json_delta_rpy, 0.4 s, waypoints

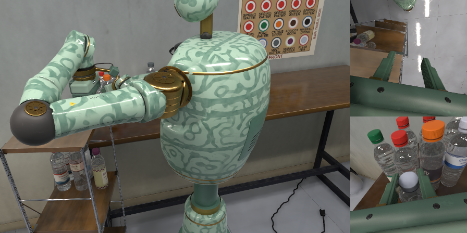R 714 -222 1231, 89 -21 -40, -22 -98 2, 34. L 253 289 1429, -1 1 -100, -47 88 1, 50. Base. Camera -387 822 1839, 47 -74 -47, -85 -52 -3

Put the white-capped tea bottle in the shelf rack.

{"right": {"position": {"x": -132.1, "y": 79.9, "z": 11.7}, "rotation": {"roll": 0.7, "pitch": -0.1, "yaw": 19.9}, "grip": 0.22}, "left": {"position": {"x": -1.0, "y": -0.2, "z": 0.3}, "rotation": {"roll": 0.0, "pitch": -0.1, "yaw": 0.0}}, "base": {"forward": 0.1, "left": 0.0, "turn_left": 0.0}}
